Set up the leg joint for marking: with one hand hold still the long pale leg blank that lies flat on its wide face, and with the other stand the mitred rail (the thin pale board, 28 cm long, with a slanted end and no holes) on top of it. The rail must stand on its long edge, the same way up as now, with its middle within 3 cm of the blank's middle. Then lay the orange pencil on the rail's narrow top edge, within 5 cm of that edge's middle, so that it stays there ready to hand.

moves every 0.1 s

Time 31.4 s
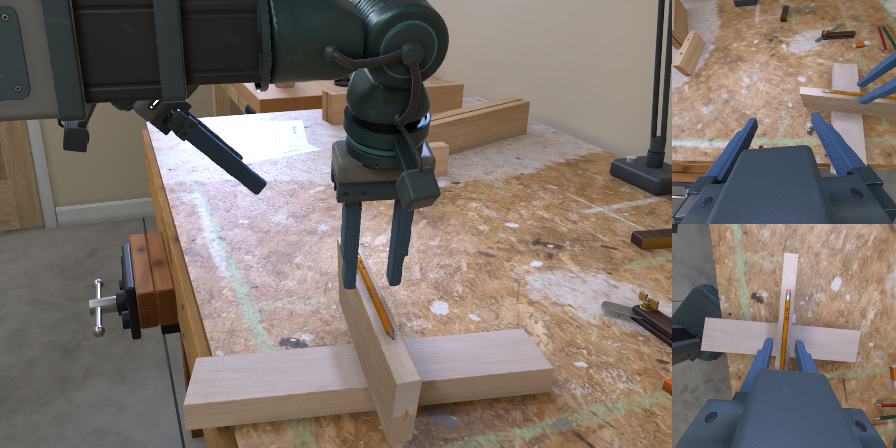C523 R506577395496597525599500515032e484516374 L475561428565571528538501408080e409516407

R499479497525500503500
R500472493527500504500
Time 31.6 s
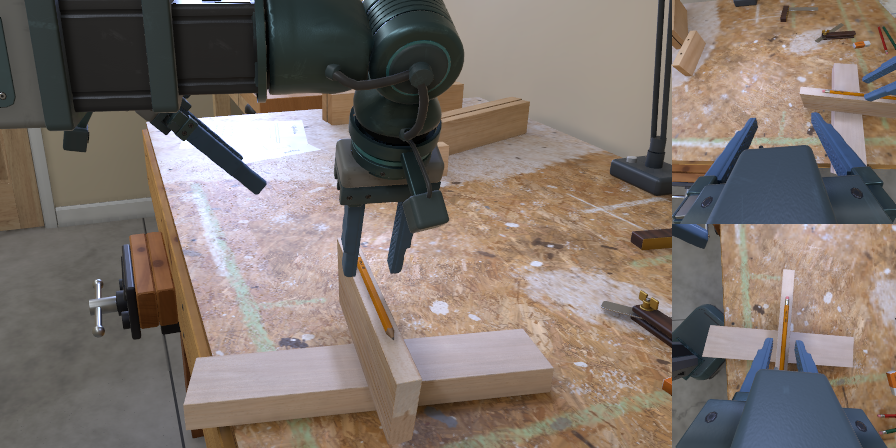C523 R506572394493588546599500515032e485516366 L475561428565571528538501408080e409516407

R501465490529500505500
R501465490525500504500
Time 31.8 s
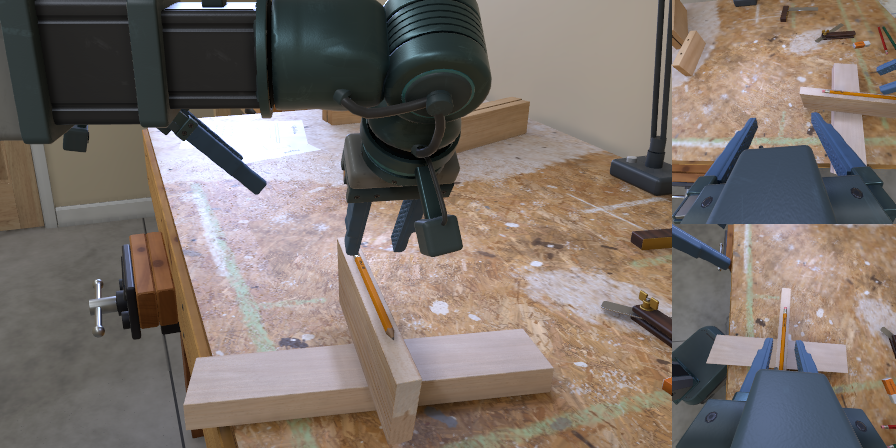C523 R507566393491580560599500515032e487516355 L475561428565571528538501408080e409516407

R500472492518500503500
R499481496511500502500
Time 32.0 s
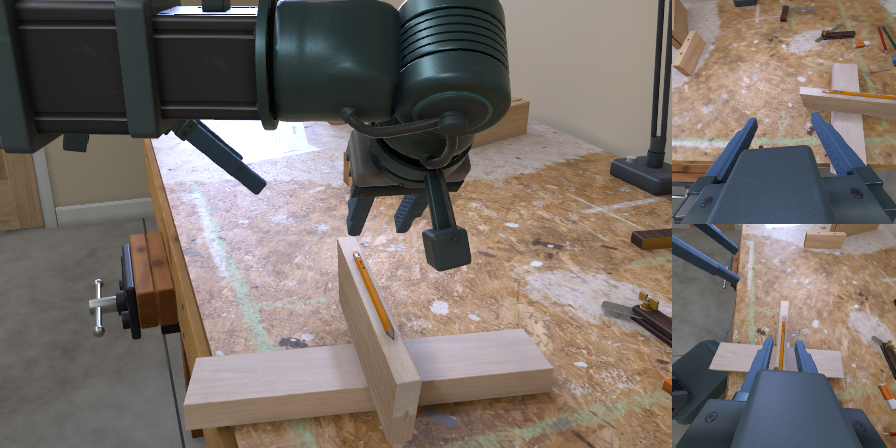C523 R507561391489570570599500515032e489516348 L475561428565571528538501408080e409516407

hold
hold
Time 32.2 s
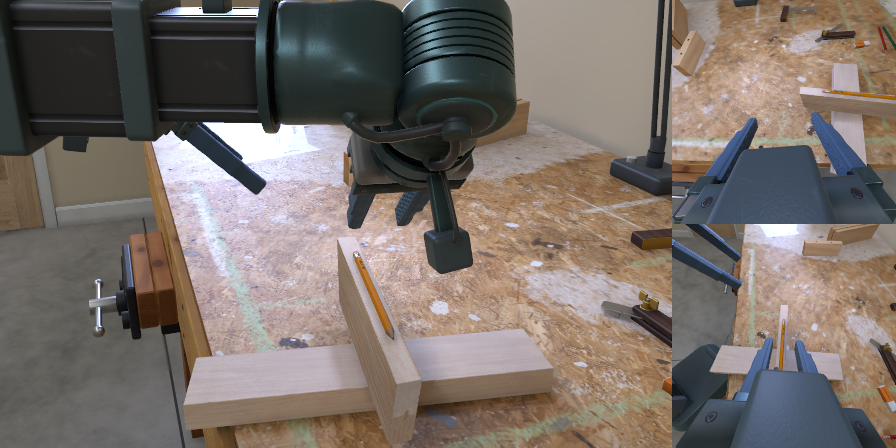C523 R507559391489567573599500515032e489516347 L475561428565571528538501408080e409516407

hold
hold
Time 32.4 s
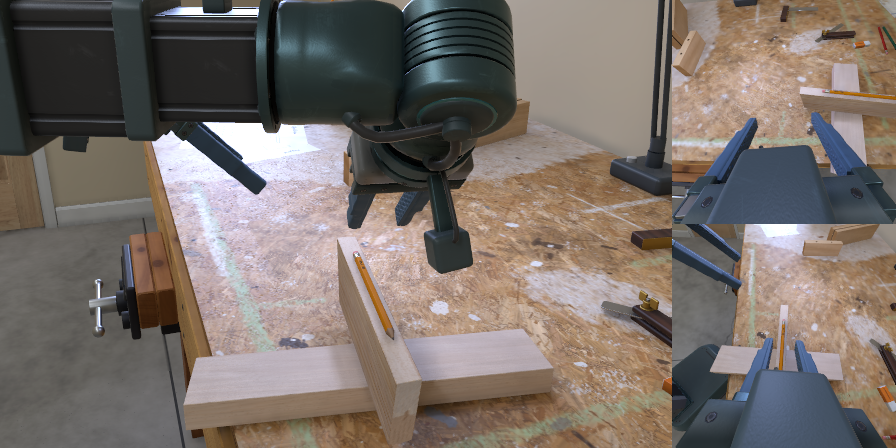C523 R507559391489567573599500515032e489516347 L475561428565571528538501408080e409516407

hold
hold
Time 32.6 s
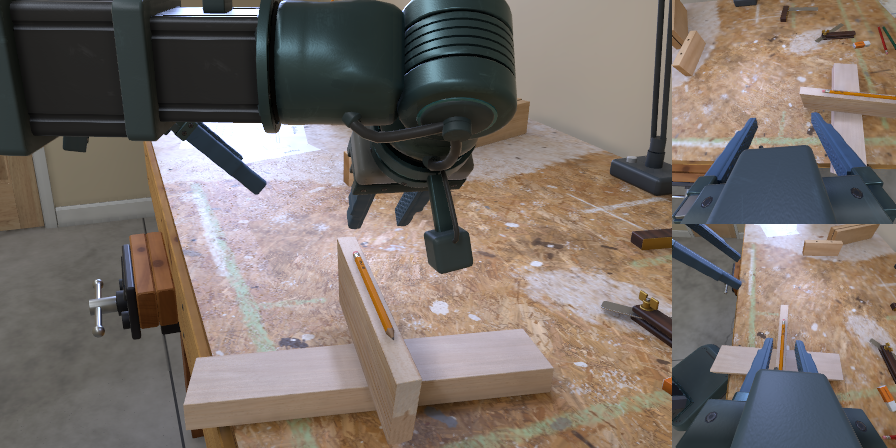C523 R507559391489567573599500515032e489516347 L475561428565571528538501408080e409516407

hold
R499498500
